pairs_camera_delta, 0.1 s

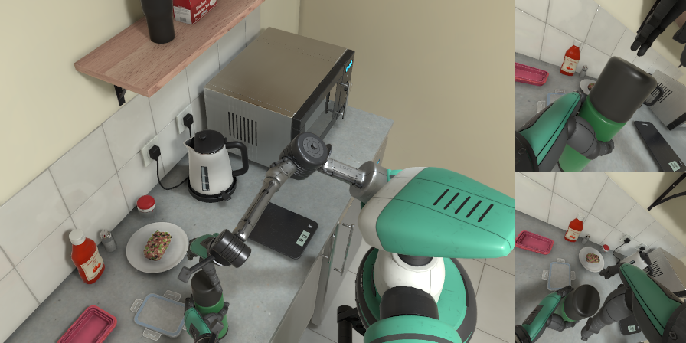R -126 240 1141, 0 71 71, -59 -57 57, 96, tips 15 -13 123, 24 105 125, 7 106 125, -10 40 66, -22 39 58. L -118 344 1260, 39 -30 87, 90 33 -29, 55, tips 16 -11 124, 21 -79 125, 4 -83 125, -13 -86 121, -27 -85 109. Camera 1280, -1 -70 -72

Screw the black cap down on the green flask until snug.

R: position x=+13 y=-35 z=-11 rotation rx=-3.1 ry=-8.0 rz=-0.5 thumb thumb_x=-1 thumb_y=+0 thumb_z=+0 index index_x=+0 index_y=+0 index_z=+0 middle middle_x=+0 middle_y=+0 middle_z=+0 ring ring_x=+0 ring_y=+0 ring_z=+0 little little_x=+1 little_y=+0 little_z=+1 | L: position x=+0 y=-1 z=+0 rotation rx=-0.5 ry=+0.0 rz=+0.0 grip=-15 thumb thumb_x=+3 thumb_y=-45 thumb_z=-12 index index_x=+0 index_y=+22 index_z=-4 middle middle_x=+1 middle_y=+14 middle_z=-3 ring ring_x=+0 ring_y=+6 ring_z=+0 little little_x=+1 little_y=+2 little_z=+0
